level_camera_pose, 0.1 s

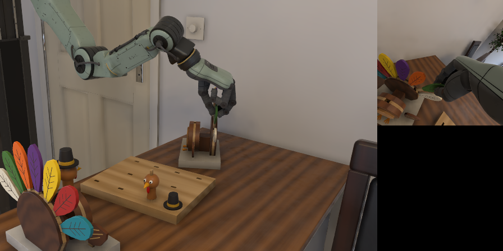R 92 278 993, 9 97 23, 99 -7 -7, 1, tips 19 44 148, 31 63 150, 8 65 150, -14 51 67. Camera 477, 1 32 95, 100 -4 0
R523570498509597523599493493001t500500500i500500500m500500500r500500500

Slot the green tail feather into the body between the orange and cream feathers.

R523570498507597523599494491000t502517494i498491496m499492496
